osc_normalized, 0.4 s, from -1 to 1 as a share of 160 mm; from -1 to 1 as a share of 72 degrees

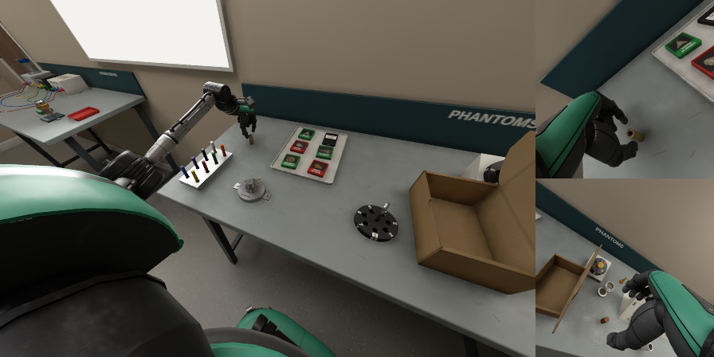R 419 -356 1251, 0 0 -100, 100 -1 0, 70, tips 15 4 125, 21 89 126, 4 89 125, -12 90 122, -27 88 109. L 609 476 905, 1 -1 -100, -100 -9 -1, 19, tips 16 -23 124, 15 -71 125, 6 -43 74, -10 -40 66, -22 -39 60. Base. Head 33 40. Camera 126 46 1294, 55 42 -72, 54 -84 -7

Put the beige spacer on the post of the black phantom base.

[-0.004, -0.003, 0.004, 0.000, 0.000, 0.000, -0.46, 0.000, 0.000, 0.000, 0.000, 0.000, 0.000, 0.000, 0.000, 0.000, 0.000, 0.000, 0.000, 0.000, 0.000, 0.000, 0.001, 0.002, -0.073, 0.000, 0.000, 0.000, 0.71, 0.001, 0.001, 0.004, 0.004, 0.012, 0.003, 0.001, -0.004, 0.006, 0.000, -0.001, 0.006, 0.000, 0.000, 0.000, 0.000, 0.000, 0.000, 0.000, 0.000]
